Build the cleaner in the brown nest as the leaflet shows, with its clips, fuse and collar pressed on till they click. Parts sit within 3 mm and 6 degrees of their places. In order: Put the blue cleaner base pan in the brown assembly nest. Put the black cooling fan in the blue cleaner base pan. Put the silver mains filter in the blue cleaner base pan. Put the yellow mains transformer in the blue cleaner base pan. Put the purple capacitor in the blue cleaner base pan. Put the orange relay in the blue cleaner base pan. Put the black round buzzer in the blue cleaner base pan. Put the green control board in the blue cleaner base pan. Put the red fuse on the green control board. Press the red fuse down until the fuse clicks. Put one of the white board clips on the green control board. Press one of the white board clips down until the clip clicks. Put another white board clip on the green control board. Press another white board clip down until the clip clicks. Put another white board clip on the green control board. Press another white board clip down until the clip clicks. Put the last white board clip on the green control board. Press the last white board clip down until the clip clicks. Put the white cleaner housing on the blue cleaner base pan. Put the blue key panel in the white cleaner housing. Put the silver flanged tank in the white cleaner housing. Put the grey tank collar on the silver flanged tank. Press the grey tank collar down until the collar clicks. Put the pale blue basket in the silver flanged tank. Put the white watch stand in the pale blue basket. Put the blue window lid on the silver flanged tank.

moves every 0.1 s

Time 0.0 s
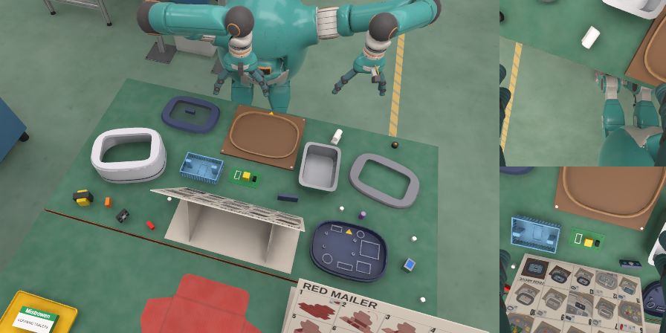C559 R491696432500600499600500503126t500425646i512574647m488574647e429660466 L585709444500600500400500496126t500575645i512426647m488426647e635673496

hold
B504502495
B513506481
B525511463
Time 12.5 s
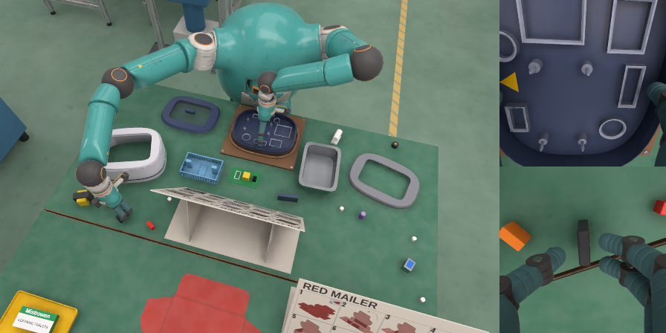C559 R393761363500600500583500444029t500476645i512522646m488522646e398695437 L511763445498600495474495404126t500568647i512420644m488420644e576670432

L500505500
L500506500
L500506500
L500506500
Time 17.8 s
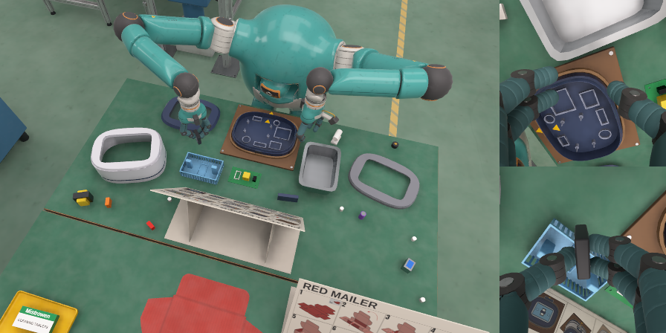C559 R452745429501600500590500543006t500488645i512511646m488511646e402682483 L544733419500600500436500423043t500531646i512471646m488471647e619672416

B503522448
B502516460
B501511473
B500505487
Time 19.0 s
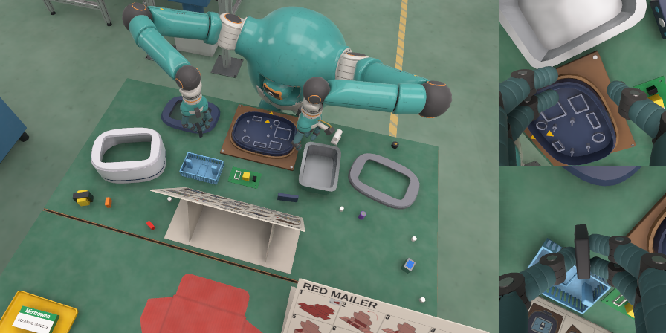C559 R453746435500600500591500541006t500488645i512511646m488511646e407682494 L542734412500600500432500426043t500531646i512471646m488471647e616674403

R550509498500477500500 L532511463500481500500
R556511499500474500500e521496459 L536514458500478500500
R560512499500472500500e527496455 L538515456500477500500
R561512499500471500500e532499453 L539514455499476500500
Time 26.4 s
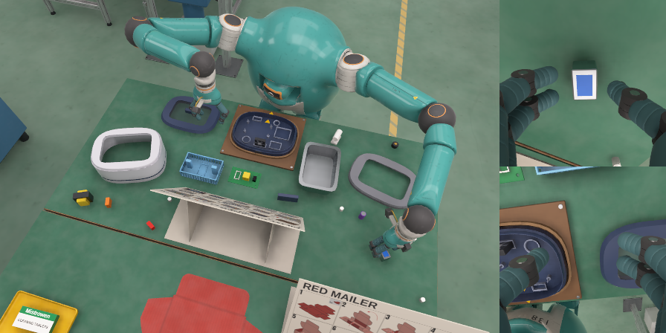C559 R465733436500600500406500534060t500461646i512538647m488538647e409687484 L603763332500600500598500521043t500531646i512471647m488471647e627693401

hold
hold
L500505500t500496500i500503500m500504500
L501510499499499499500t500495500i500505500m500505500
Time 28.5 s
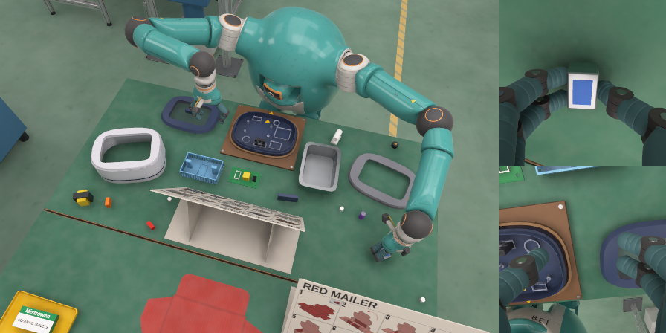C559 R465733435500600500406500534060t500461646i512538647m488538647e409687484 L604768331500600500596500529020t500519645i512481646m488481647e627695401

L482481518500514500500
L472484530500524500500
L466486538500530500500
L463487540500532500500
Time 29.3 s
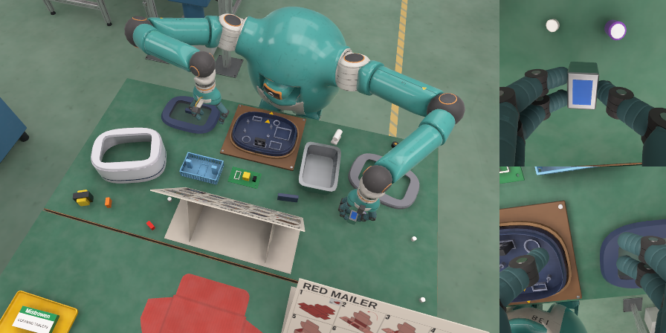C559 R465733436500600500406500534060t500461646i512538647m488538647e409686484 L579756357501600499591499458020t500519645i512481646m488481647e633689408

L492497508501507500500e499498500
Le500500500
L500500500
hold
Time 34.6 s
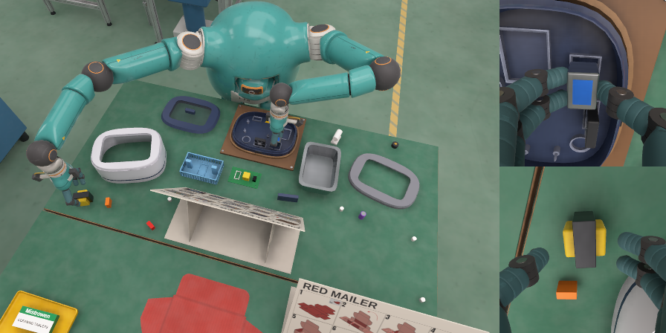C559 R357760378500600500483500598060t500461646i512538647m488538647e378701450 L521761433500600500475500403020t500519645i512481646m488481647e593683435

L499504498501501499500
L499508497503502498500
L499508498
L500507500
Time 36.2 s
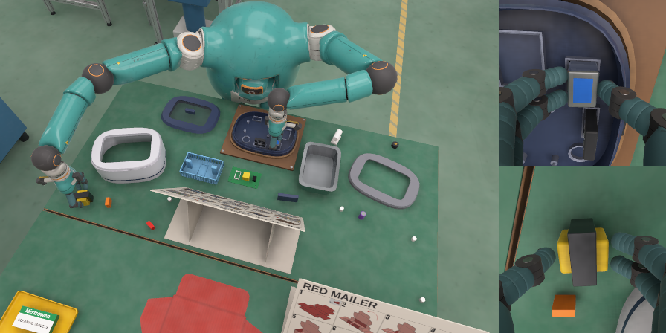C559 R356767378500600500483500599047t500468646i512532647m488532647e377703450 L521765432502600502473503404025t500522646i512479647m488479647e591685434

R500503500t500505500i500495500m500495500 L500489500
Rt500505500i500495500m500495500 L500488500t500501500m500499500
R500500500t500500499i500499500m500499500 L500492500
Rt500508498i500494499m500494499 Lt500501500
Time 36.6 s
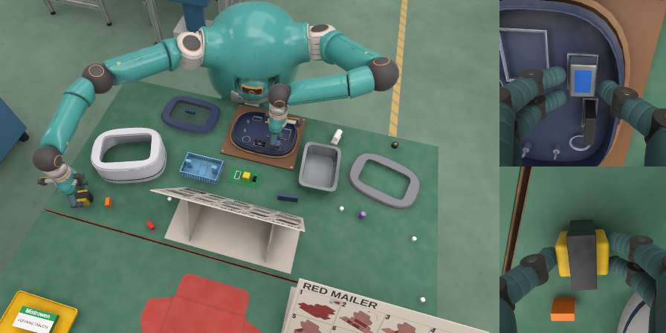C559 R356768378500600500483500599041t500471646i512529647m488529647e377703450 L521760432502600502473502404028t500523646i512477647m488477647e592683435

Rt500516495i500488497m500488497
Rt500523492i500483495m500483495
R500498500i500483495 L500499500t500501500i500499500m500499500
R500488500t500522493i500482495m500483495 L502489498
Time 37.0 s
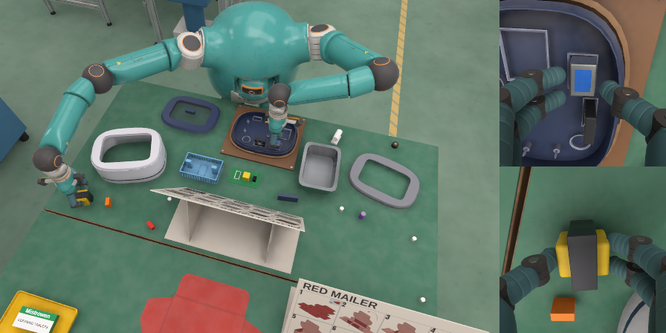C559 R356767378500600500483500599038t500473645i512528647m488528646e377703450 L521760432502600502473503404030t500524646i512477647m488477647e592683435

R502474500500499500500 L507480493
R511461502500496500500 L521482479500498500500e520493513
R523455504500491500500 L535490465500496500500e529500516
R542468506500483500500 L544497457500495501500e530507516
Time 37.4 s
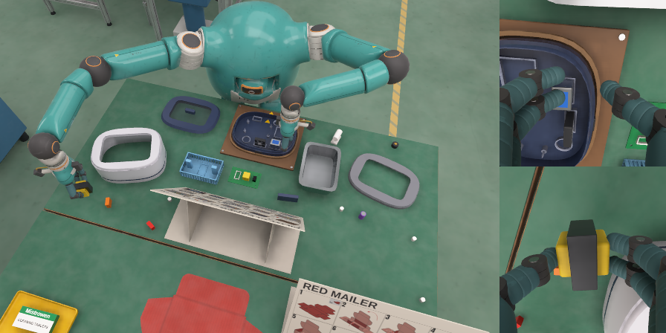C559 R363751379500600499474500596038t500473645i512528647m488528646e377698452 L532753421501600502477503403031t500524646i512476647m488476647e600681440

R557487508501477500500 L546501455499495501500
R564497509501474499500 L547502454499495500500
R565499509500473499500 L546502455499495500500
R565501509500473499500 L546502454499495500500
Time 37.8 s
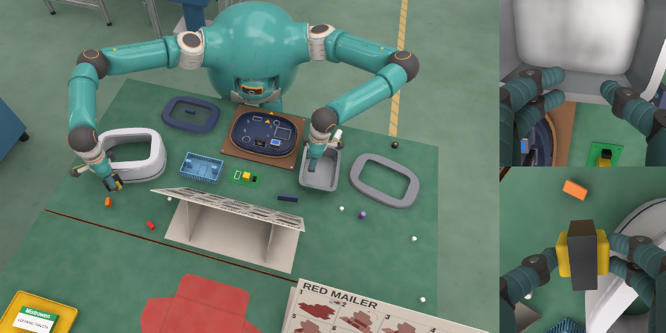C559 R391750383499600500439500579038t500473645i512528647m488528646e375695457 L553754401500600502484502401031t500524646i512476647m488476647e610686445

R566501509500473499500 L546502454499495500500
R566501510501473499500e508497488 L546502454499495500500e502506499
R565500511501473499500 L546502454499495500500
R564500514500473499500 L545501454499496500500
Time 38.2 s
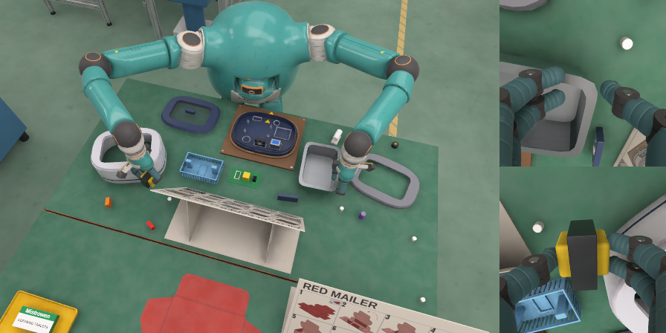C559 R416750387500600500415500553038t500473645i512528647m488528646e378694452 L571755384500600502491502400031t500524646i512476647m488476647e612689445

R563501516500473499500 L545503454498496500500
R562500518500473499500 L542506457498495499500
R562500520501473500500e520498476 L537511461499496499500
R561500522500473500500 L523517476499498500500
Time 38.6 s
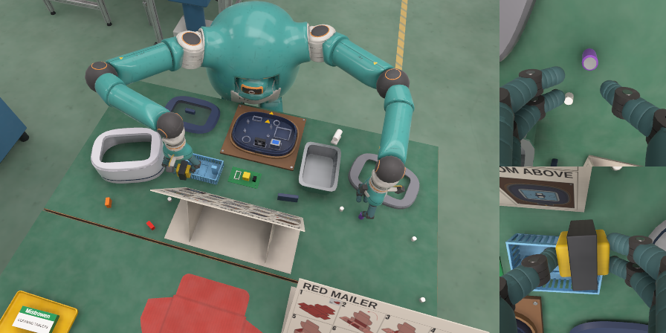C559 R446750396499600500400499509038t500473645i512528647m488528646e385695442 L591758364500600501498501400031t500524646i512476647m488476647e605696438

R560500524500473499500 L509521490499499500500
R560500527501473499500 L501514497
R559500529501473499500e533500473
R556501531500473499500e537497475
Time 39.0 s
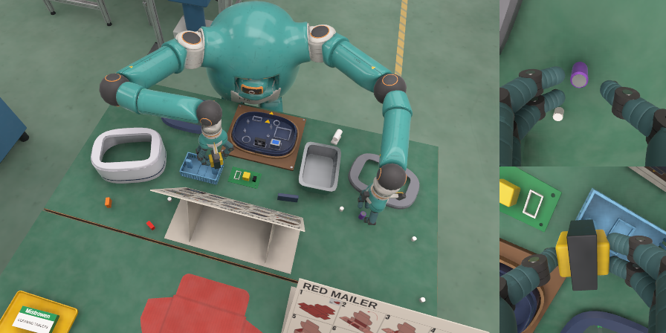C559 R472751409500600500405500468038t500473645i512528647m488528646e398695430 L592763363500600500498500400031t500524646i512476647m488476647e604699436

R556500534500473500500 L500500500
R555500535500473500500
R554500536500473499500
R554500537501474499500
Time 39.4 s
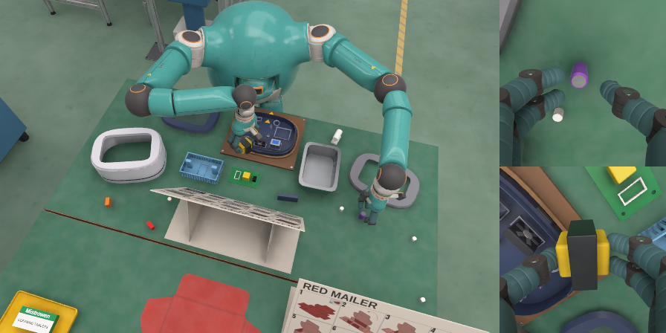C559 R497751424500600500426500432038t500473645i512528647m488528646e419695420 L592763363500600500498500400031t500524646i512476647m488476647e604699436

R553500537501474499500e558498487
R553500537500474499500e559495492
R552501537500474500500
R549505535500476500500
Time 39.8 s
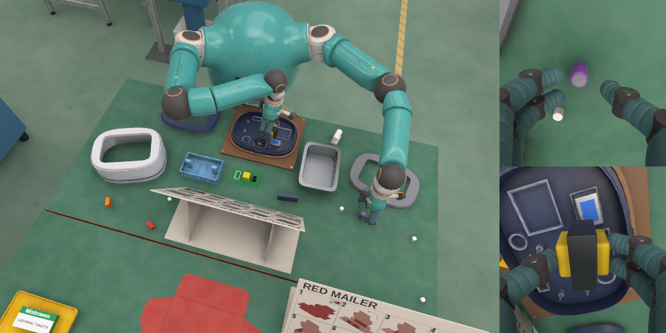C559 R519752441499600500458500409038t500473645i512528647m488528646e445694416 L592763363500600500498500400031t500524646i512476647m488476647e604699436

R543512531500479499500
R527518519500486499500
R511520508500494499500
R502513502
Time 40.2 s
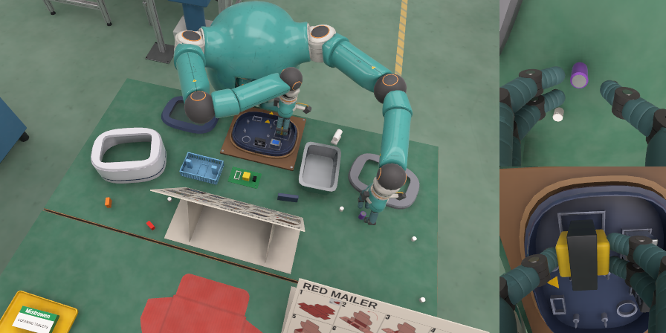C559 R529759448500600500474500403038t500473645i512528647m488528646e461698417 L592763363500600500498500400031t500524646i512476647m488476647e604699436

hold
hold
hold
R500504500
R500508500499500501500
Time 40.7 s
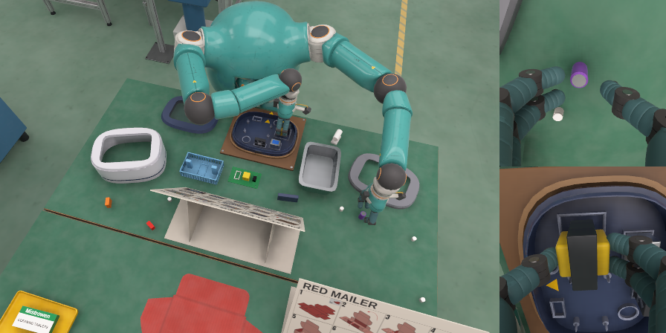C559 R529761448500600500474500403038t500473645i512528647m488528646e461700416 L592763363500600500498500400031t500524646i512476647m488476647e604699436

R500508501
R501506500
R500506500
R500505500
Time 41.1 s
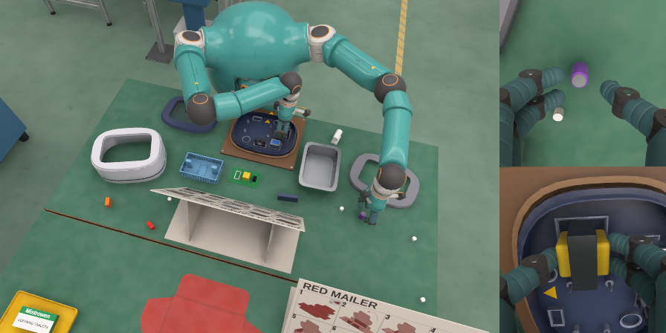C559 R530764448500600499474499403038t500473645i512528647m488528646e462701416 L592763363500600500498500400031t500524646i512476647m488476647e604699436

hold
R500500500
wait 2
Rt500511497i500491498m500491498 L500504501t500494500i500505500m500506500
R500499500t500501500i500499500m500499500 L501509501500499499500
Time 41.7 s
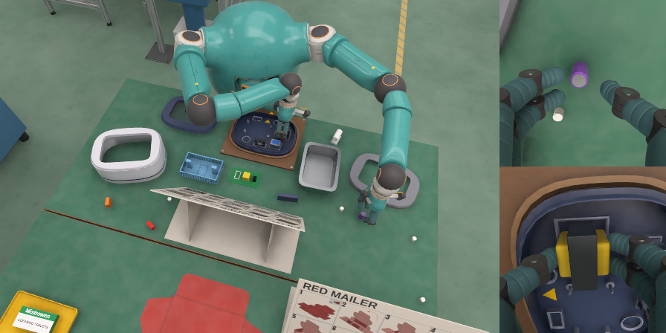C559 R530764448500600499474499403038t500473645i512528647m488528646e462702416 L592763363500600500498500400031t500524646i512476647m488477647e604700436

R500498500t500498500i500501500m500502500 L502511501t500494500i500505500m500506500
R500497500t500497500i500503500m500503500 L501509500t500494500i500505500m500506500
R500493500t500497500i500503500m500503500 L500506500t500494500i500505500m500506500
R500488500 L500504500t500494500i500505500m500506500
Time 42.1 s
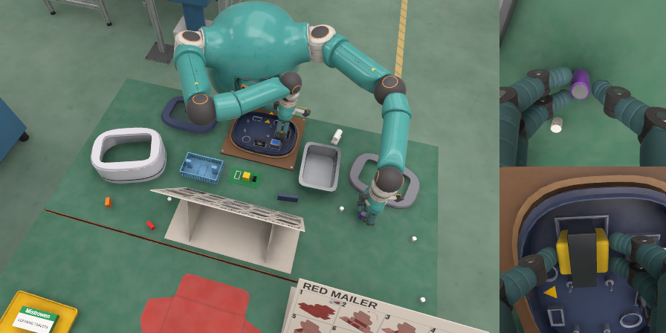C559 R530763448500600499474499403044t500469645i512531647m488531647e462701416 L593768363501600500499500400014t500516646i512483647m488485647e605701436

R500483500m500501500 Lt500494500i500505500m500506500
R500482500t500499500 L500501500t500499499i500505500m500501499
R500488500t500499500 Lt500500499i500505500
Lt500495498i500502499m500505498
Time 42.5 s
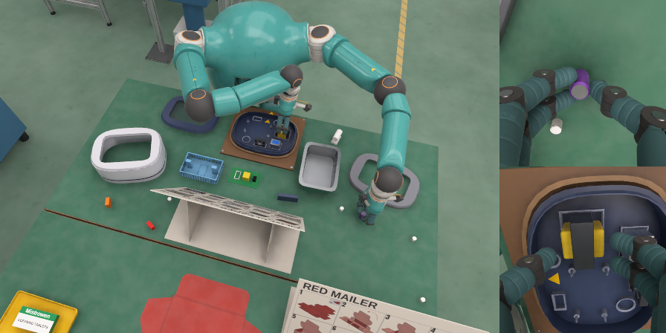C559 R529756448500600499474499403047t500468645i512532647m488532647e462697417 L593768363501600500499500400010t500514646i512487647m488486647e605701436

Lt500491497i500503498m500508498
hold
R499500500501501500500i500499500 L500499500i500504498
R491497497500506500500t500504499i500497499m500497499 L499490501500501500500
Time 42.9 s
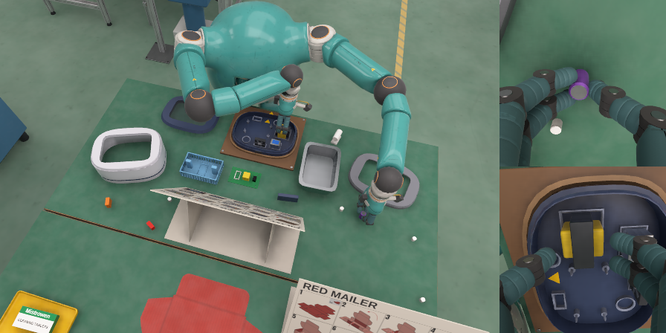C559 R529756448500600499474499404047t500467645i512532647m488532647e461697417 L592768363501600500499500400008t500512646i512487646m488487647e605701436

R481493494500512500500t500502500i500498500m500498500 L496479504500503500500
R468488492500520500500t500503500i500497500m500497500 L487471515499512500500
R458484489500528500500t500499500i500500501m500501500e455484499 L477470527500521500500e515477517
R452482487500532500500t500500501i500499500m500499500e446482503 L468474536500528500500e516477519
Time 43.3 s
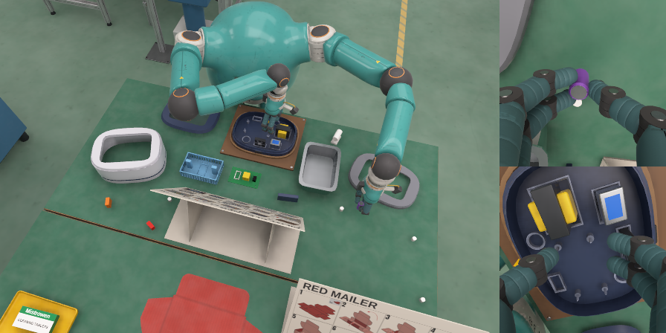C559 R517751444500600499447499415042t500470645i512529647m488529646e447693416 L587757369501600500482500402008t500512646i512487646m488487647e609694441

R450481487500534500500i500501500e441484507 L463480541500532501500t500492497m500508497
R449481486501534500500e442486513 L461483544501534501500t500491497i500505498m500509497
R448480486501534501500 L461484545501535500500t500490496i500506498m500509496
R448480486500534501500t500500499 L461484544501535500500
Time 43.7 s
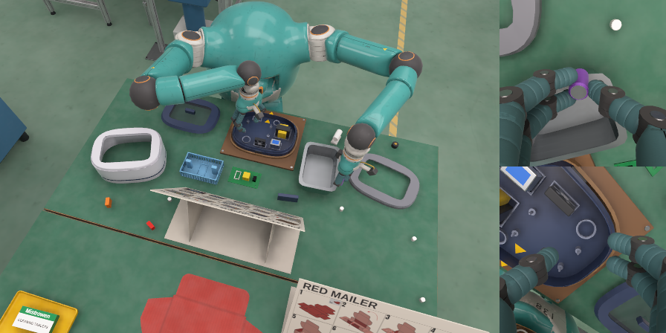C559 R494743438500600500412500453043t500470646i512530647m488529646e421687421 L570749388501600499437500423007t500512646i512487646m488487647e615688448

R449480486500534501500 L461484543501535500500t500491496m500510496
R452482487500532501500i500499500 L463486541501533501500
R457484489500529501500 L468491537501529501500
R468488491500522500500e469495525 L479504524501520500500e497497499
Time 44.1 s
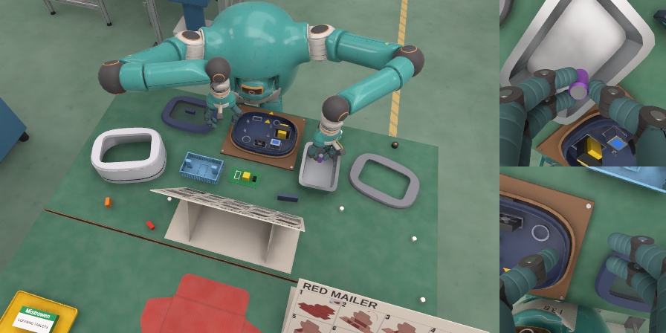C559 R473735433500600500400500499042t500470645i512530647m488529646e399684434 L555743406500600499408500462007t500512646i512488646m488487647e615685450

R479492494500514500500e481496518 L490513511501509500500
R489496497501507501500 L497511503501503501500
hold
hold
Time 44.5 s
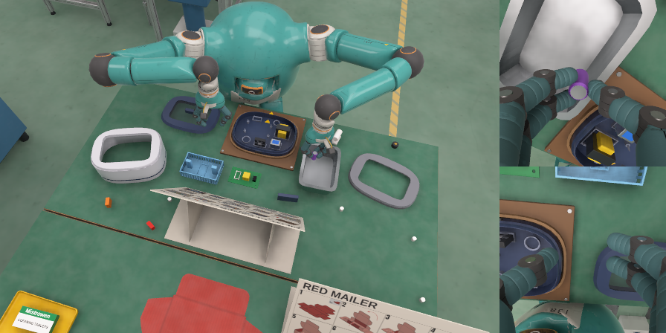C559 R467733431500600501401500513042t500470645i512529647m488529646e393684439 L552747408500600500405500470007t500512646i512488646m488487647e614685449

L500500500
B499500501
B493495510
L500500500 B483487525
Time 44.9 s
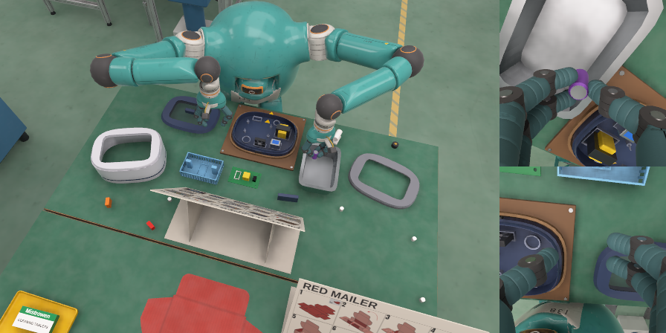C559 R468733432499600501401499511042t500470645i512529647m488529646e394683439 L553748411499600501405500468007t500512646i512488646m488487647e614685451

B472478540
B466473548
B468474546
B475480536
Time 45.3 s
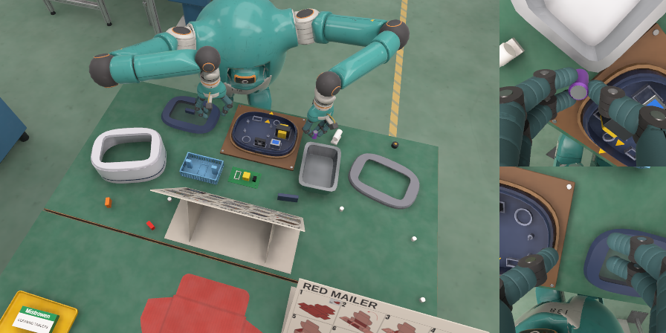C559 R468733442500600500400500497042t500470645i512529647m488529646e394683437 L555747432500600500410500456007t500512646i512488646m488487647e611685479

R502501497 B486490520
L502502498500500500500
hold
hold
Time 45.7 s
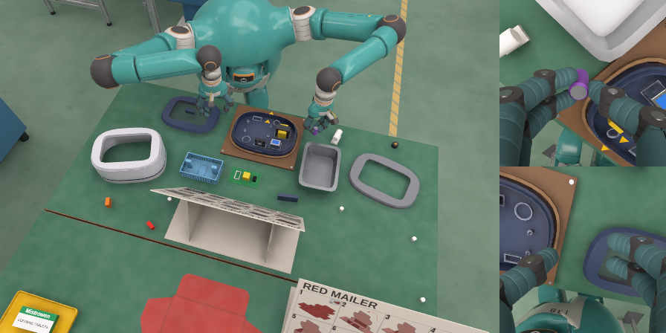C559 R468733442500600501400500495042t500470645i512529647m488529646e394683437 L555747435500600500411500454007t500512646i512488646m488487647e610685486

L499499500
hold
hold
hold
